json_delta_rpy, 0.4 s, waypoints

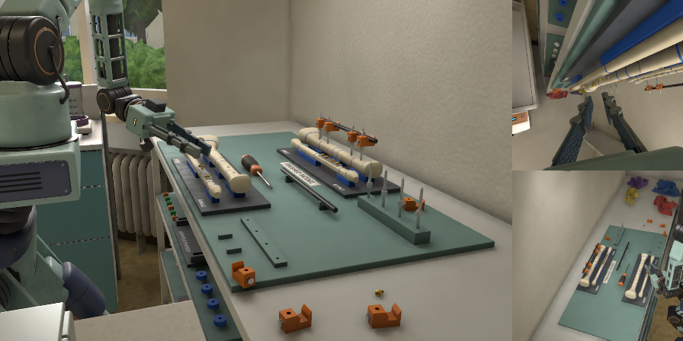R 341 131 104, 55 -78 -31, 81 59 -6, 24. Base. Camera 130 -842 357, 32 90 -29, 94 -34 0

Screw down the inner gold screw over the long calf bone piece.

{"arm": {"position": {"x": 2.6, "y": -7.0, "z": 13.3}, "rotation": {"roll": 24.8, "pitch": 30.4, "yaw": 19.1}}, "base": {"forward": 0.6, "left": -0.6, "turn_left": 0.0}}
